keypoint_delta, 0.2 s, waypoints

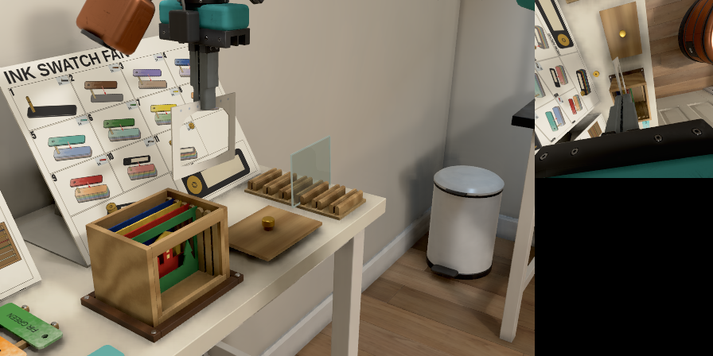R -83 209 773, -3 100 -4, 80 0 -60, 1. Camera 1247, 0 38 92, 100 1 0

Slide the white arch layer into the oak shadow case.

R475504437502499494494499499
